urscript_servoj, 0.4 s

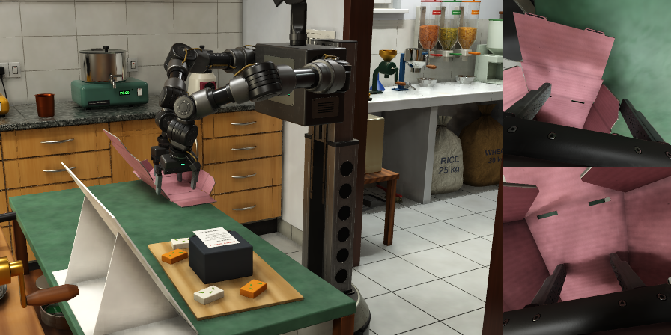R joints 98 -7 -127 70 -56 20 81, 570 -14 18, 0 0 -100, -100 1 0, 70. L joints 95 24 -117 75 -50 22 57, 616 165 42, -1 -34 -94, 100 -1 -1, 110. Torso joints 696. Base. Camera 1335 1938 618, -47 -84 -26, -87 49 0
servoj([1.7033, -0.1256, -2.2125, 1.2188, -0.9806, 0.3426, 1.4109]) # right
rq_move(92) # right
servoj([1.6528, 0.4129, -2.0377, 1.3159, -0.8793, 0.3851, 0.9930]) # left
rq_move(0) # left
set_torso([0.696])
set_base([0.000, 0.000, 0.0000])

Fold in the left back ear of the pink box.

servoj([1.6772, -0.1334, -2.2262, 1.1905, -0.9688, 0.3371, 1.3992]) # right
servoj([1.6687, 0.4873, -2.0286, 1.5249, -0.8530, 0.2794, 1.0960]) # left
rq_move(52) # left
set_base([0.000, 0.000, 0.0004])
